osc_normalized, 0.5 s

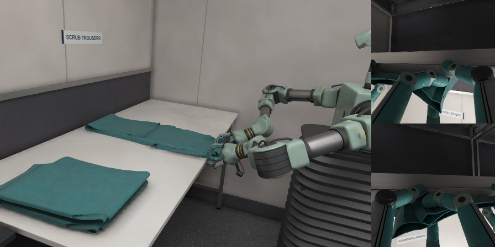R 580 -46 795, 80 30 -51, -4 89 45, 18, tips 0 -22 147, -4 -7 133, -18 10 144. L 580 81 796, 81 -30 -51, 4 89 -45, 21, tips 0 24 147, -9 10 130, -16 -9 143. Base. Camera 361 1161 1299, 29 -91 -31, -94 -33 8

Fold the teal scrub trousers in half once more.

[0.003, -0.004, 0.012, 0.000, 0.000, 0.000, 0.73, 0.000, 0.033, -0.023, -0.023, -0.014, -0.022, 0.026, -0.011, -0.031, -0.001, 0.000, 0.016, 0.000, 0.000, 0.000, 0.87, 0.000, -0.028, -0.023, -0.016, 0.007, -0.004, 0.027, 0.015, -0.033, 0.000, 0.000, 0.000]
